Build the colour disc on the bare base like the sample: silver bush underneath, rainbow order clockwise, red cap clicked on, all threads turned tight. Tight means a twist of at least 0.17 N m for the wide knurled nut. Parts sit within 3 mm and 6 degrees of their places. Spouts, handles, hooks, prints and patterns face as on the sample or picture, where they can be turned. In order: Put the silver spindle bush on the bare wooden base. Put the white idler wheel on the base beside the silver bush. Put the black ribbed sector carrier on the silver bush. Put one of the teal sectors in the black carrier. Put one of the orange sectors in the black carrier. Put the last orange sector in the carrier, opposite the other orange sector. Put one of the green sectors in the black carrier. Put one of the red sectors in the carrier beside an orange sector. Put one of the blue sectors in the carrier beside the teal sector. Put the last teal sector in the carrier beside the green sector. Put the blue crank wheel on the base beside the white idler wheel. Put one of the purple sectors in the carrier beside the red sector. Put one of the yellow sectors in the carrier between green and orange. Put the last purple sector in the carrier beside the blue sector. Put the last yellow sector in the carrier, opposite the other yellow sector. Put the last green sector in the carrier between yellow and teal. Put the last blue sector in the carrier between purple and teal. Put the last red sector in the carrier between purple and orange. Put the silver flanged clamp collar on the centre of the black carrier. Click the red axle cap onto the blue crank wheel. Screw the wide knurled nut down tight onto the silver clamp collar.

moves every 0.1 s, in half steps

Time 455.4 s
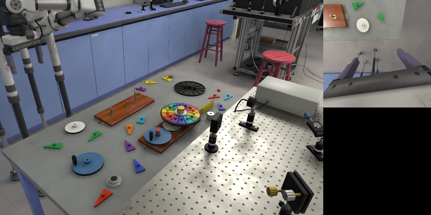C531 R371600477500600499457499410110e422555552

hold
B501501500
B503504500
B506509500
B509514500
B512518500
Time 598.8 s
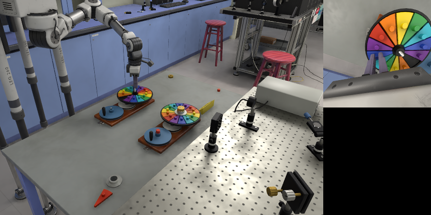C531 R467658558501600500502500400010e404569616

R500508500
hold
hold
hold
hold
R499480498500500500510
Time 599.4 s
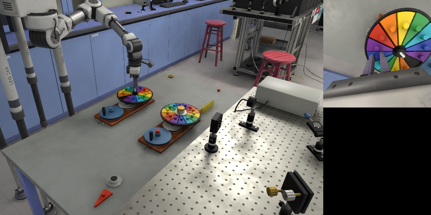C531 R467659558500600500502500400016e404570616

R498458491
R497442464
R496442434500504500500e531468478
R494464403500506500500e558476464
R492490387500506500500e577492455
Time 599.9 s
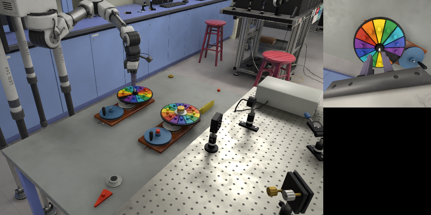C531 R466647545501600500500500400026e410564612

R490506378500506500500e589504442
R490510378500506500500e590510437
R492514379500508500500e590514427
R492514379498508501500e586516419
R490514378498506501500e582516413
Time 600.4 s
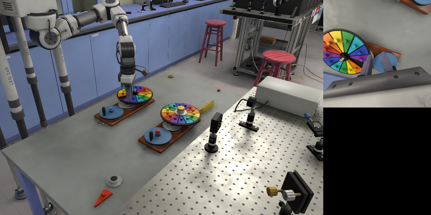C531 R464650512500600501493501400026e434566594

R490514378500506500500e577518407
R493514378499506498500e569518397
R493514378499506498500e561520396
R490514378500508500500e553520392
R490514378500508500500e545522389
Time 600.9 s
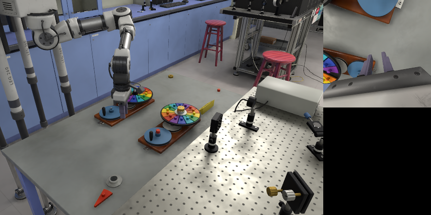C531 R461654476500600501486501401026e452571566

R490514378498506501500e535520386
R492512379499506498500
R492514379499506498500
R493514378499506498500
R493514378500508500500e500522380
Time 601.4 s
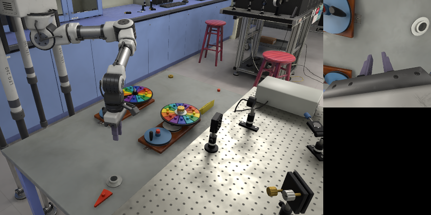C531 R459658443500600500481500402026e459578535

R490514378500508500500e491518385
R490514378497506500500e483522381
R493514378497506500500e474526383
R493512378499508498500e464524383
R492514379499508498500e454528381
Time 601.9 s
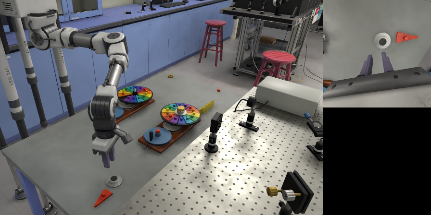C531 R457661414499600500475500403026e453584502

R493516381499506498500
R496522391499506498500
R498522420
R498524453
R501514479
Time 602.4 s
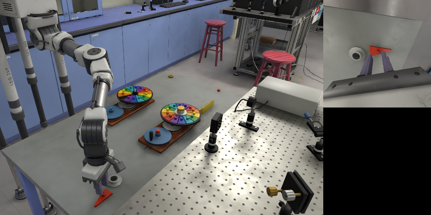C531 R455667389500600500471500404026e439592478

R502504493
hold
hold
R500510500500502500500
R502518499
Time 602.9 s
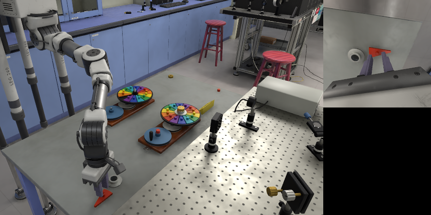C531 R455668389500600500471500404026e438593477

R500522500
R500522500
R501518502
R501512502
hold
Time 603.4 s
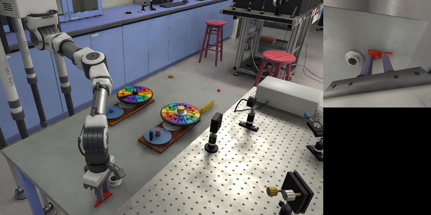C531 R455673389500600500470500404026e437596476

R500502500
R502500499500500500482
hold
R499500498
hold
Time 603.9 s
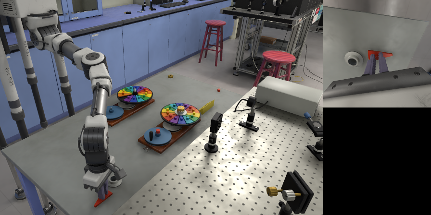C531 R455673389500600500470500404011e437596476

hold
hold
R501500502500500500497
hold
R500500500
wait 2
R500482503
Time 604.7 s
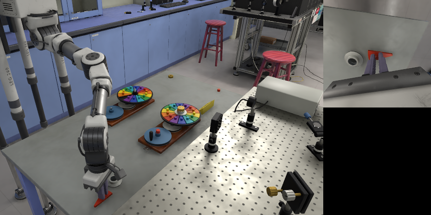C531 R455673389500600500470500404010e437596476

R500462510500506500500
R501450543500530500500
R499450577500554500500
R502462603498572501500e570462608
R501474614500582503500e562466617
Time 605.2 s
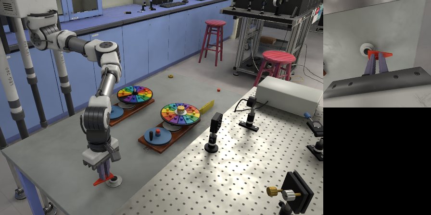C531 R455662403501600499440500420010e449589493

R498482621501586502500e550476618
R498484624503586500500e539480617
R501480621501586502500e529478615
R500484620501586502500e520482619
R500484620501586502500e512482618
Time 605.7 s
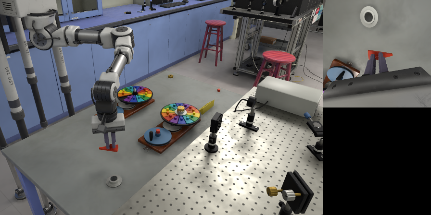C531 R455657435501600499401500486010e458582525

R500484622501586502500e503482620
R500480622501586502500e494480619
R498482621503588500500e486482618
R500484620502588499500e476478615
R500484620501586502500
